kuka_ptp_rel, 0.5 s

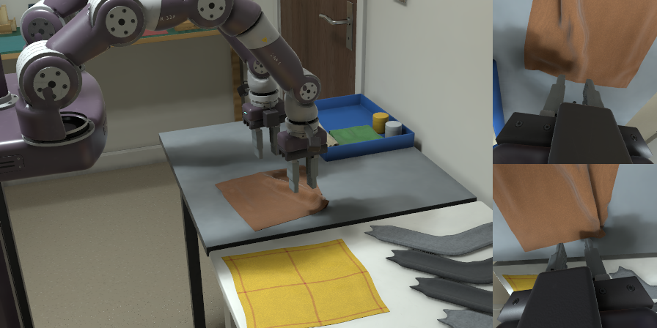R joints -5 56 19 68 1 37 -93, 545 -143 73, 0 1 -100, 99 14 0, 32. L joints -17 51 27 66 0 35 -65, 518 47 74, 1 0 -100, -99 -14 -1, 32. Torso joints 772. Base. Camera 127 -1410 766, 20 88 -43, 97 -25 -5

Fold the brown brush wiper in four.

R: PTP_REL {A1 0.01, A2 -0.53, A3 0.41, A4 0.70, A5 0.07, A6 -0.65, A7 -0.57}
L: PTP_REL {A1 -0.27, A2 -0.52, A3 0.35, A4 0.67, A5 0.28, A6 -0.32, A7 0.60}
